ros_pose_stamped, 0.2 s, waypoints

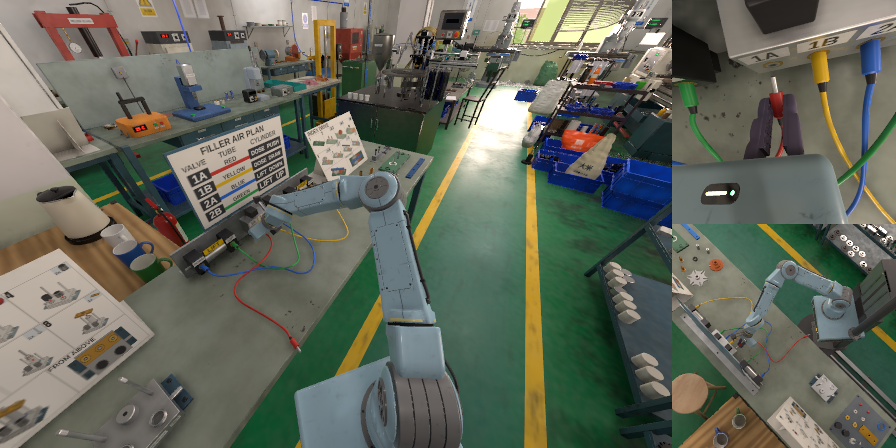R 699 229 62, 49 40 -77, 64 -77 0, 12. Camera 20 159 641, 71 -23 -66, -31 -95 0
pose: {position: {x: 0.6988, y: 0.2288, z: 0.0620}, orientation: {x: -0.886, y: -0.317, z: -0.317, w: 0.115}}
gripper: {position: 0.0123}

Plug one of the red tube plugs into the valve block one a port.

pose: {position: {x: 0.7039, y: 0.2311, z: 0.0620}, orientation: {x: -0.885, y: -0.316, z: -0.320, w: 0.118}}
gripper: {position: 0.0000}
